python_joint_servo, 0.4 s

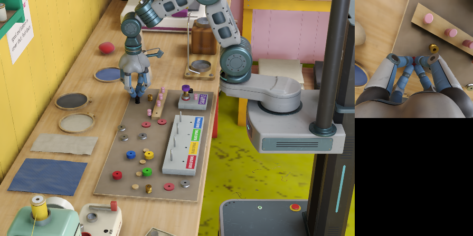R joints 17 -14 15 110 0 55 -67, 575 -64 31, 0 0 -100, 43 90 0, 10, tips 0 -15 158, 16 0 158, 0 14 158, -13 0 158. Torso joints 531. Base. Camera 365 1797 1096, 3 -84 -54, -100 -2 -1
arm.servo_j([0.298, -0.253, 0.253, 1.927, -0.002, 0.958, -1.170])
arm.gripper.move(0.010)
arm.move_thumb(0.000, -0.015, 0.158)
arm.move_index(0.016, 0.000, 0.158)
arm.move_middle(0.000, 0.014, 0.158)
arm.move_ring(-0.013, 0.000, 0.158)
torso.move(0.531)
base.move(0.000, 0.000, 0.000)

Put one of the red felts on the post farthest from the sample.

arm.servo_j([0.296, -0.253, 0.244, 1.926, -0.004, 0.973, -1.166])
arm.gripper.move(0.000)
arm.move_thumb(0.000, -0.010, 0.156)
arm.move_index(0.007, 0.000, 0.155)
arm.move_middle(0.000, 0.007, 0.155)
arm.move_ring(-0.005, 0.000, 0.154)
